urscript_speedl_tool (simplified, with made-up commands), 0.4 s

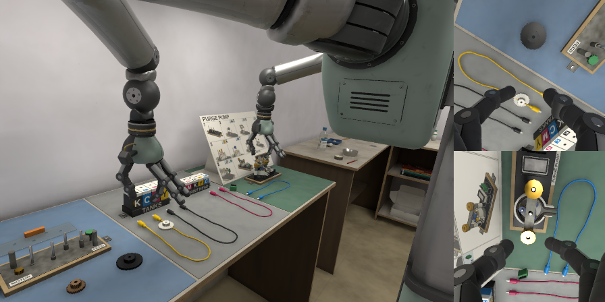R 162 300 1119, -1 100 1, 87 1 -49, 37, tips 0 -28 145, 23 99 133, 0 27 146, -23 103 129. L -179 281 596, 0 100 1, -98 0 19, 33, tips 0 26 145, 23 -103 129, 0 -25 147, -23 -101 130. Base. Camera 427, 2 26 97, 100 -7 0

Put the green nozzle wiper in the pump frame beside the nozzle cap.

right: speedl(in_tool([-0.246, -0.046, 0.000, -0.02, 0.01, -0.51]), a=5)
right: rq_move(179)
right: set_thumb([0.000, 0.000, 0.000])
right: set_index([0.000, 0.000, 0.000])
right: set_middle([0.000, 0.000, 0.000])
right: set_ring([0.000, 0.000, 0.000])
left: speedl(in_tool([0.001, 0.000, 0.000, 0.00, 0.00, 0.00]), a=5)
left: rq_move(187)
left: set_thumb([0.000, 0.000, 0.000])
left: set_index([0.000, 0.000, 0.000])
left: set_middle([0.000, 0.000, 0.000])
left: set_ring([0.000, 0.000, 0.000])
set_base([0.000, 0.000, 0.000])
